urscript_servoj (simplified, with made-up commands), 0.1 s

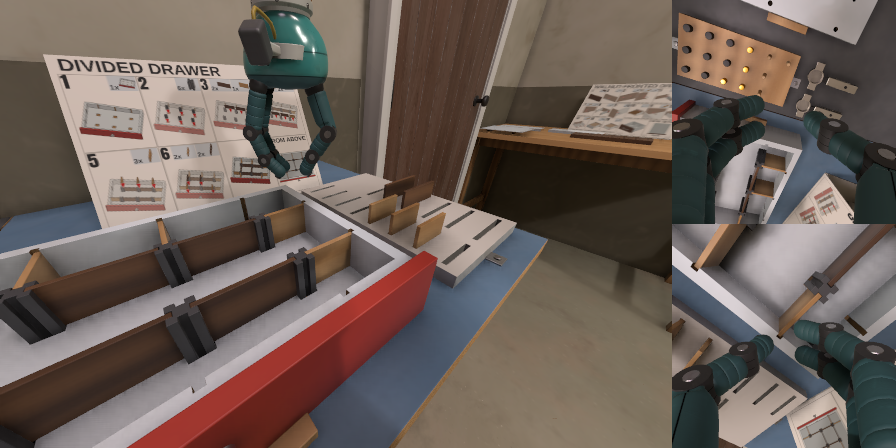R joints 106 59 -91 101 102 -75 8, 473 -147 110, 2 2 -100, 58 82 3, 16, tips 0 -17 145, 12 16 147, -12 16 147. L joints 107 97 -81 110 -69 94 61, 393 366 234, 0 -1 -100, 91 41 0, 31, tips 0 25 145, 12 -23 147, -12 -23 147. Torso joints 473. Base. Head -30 30. Camera 186 -46 190, 75 -44 -50, -50 -86 0
right: servoj([1.8542, 1.0227, -1.5940, 1.7711, 1.7850, -1.3112, 0.1378])
right: rq_move(223)
right: set_thumb([0.000, -0.017, 0.145])
right: set_index([0.012, 0.016, 0.147])
right: set_middle([-0.012, 0.016, 0.147])
left: servoj([1.8692, 1.6917, -1.4071, 1.9259, -1.2025, 1.6478, 1.0671])
left: rq_move(193)
left: set_thumb([0.000, 0.025, 0.145])
left: set_index([0.012, -0.023, 0.147])
left: set_middle([-0.012, -0.023, 0.147])
set_torso([0.473])
set_base([0.000, 0.000, 0.0000])
set_head([-0.5282, 0.5235])

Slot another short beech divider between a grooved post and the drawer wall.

right: servoj([1.8608, 1.1311, -1.6222, 1.8285, 1.7878, -1.3075, 0.2398])
right: rq_move(222)
left: servoj([1.8739, 1.6948, -1.4040, 1.9279, -1.2018, 1.6516, 1.0684])
left: rq_move(192)
left: set_index([0.012, -0.024, 0.147])
left: set_middle([-0.012, -0.024, 0.147])
set_torso([0.472])
set_base([0.000, 0.000, -0.0001])
set_head([-0.5265, 0.5235])
